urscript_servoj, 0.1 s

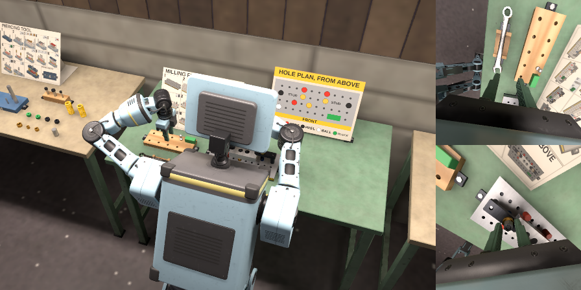R joints 128 -3 -86 77 97 -95 27, 479 95 106, 0 0 -100, 81 -59 0, 27. L joints 139 74 -82 127 -71 106 -34, 375 336 166, 0 0 -100, 100 -1 0, 36. Torso joints 348. Base. Camera -751 -342 1468, 64 25 -73, 33 -94 -4
servoj([2.2427, -0.0580, -1.5006, 1.3452, 1.6855, -1.6591, 0.4769]) # right
rq_move(193) # right
servoj([2.4194, 1.2891, -1.4375, 2.2144, -1.2348, 1.8513, -0.5990]) # left
rq_move(171) # left
set_torso([0.348])
set_base([0.000, 0.000, 0.0000])

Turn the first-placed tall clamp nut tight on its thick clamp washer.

servoj([2.2230, -0.0604, -1.4864, 1.3431, 1.6654, -1.6723, -0.0114]) # right
servoj([2.4136, 1.2903, -1.4412, 2.2162, -1.2400, 1.8464, -0.6003]) # left
set_torso([0.350])
